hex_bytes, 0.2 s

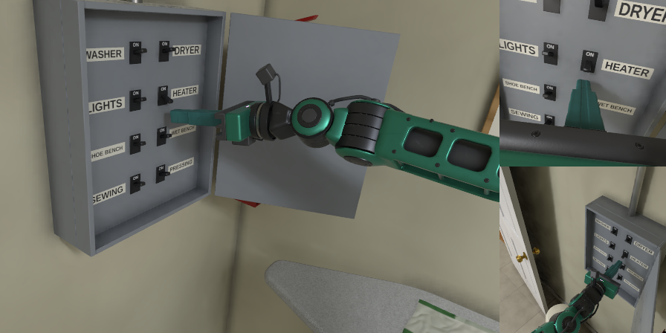R -115 223 745, -90 17 41, 42 0 91, 0. Camera 1526, 4 39 92, 99 -11 0

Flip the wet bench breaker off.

6EB81F8D4800800800FFF
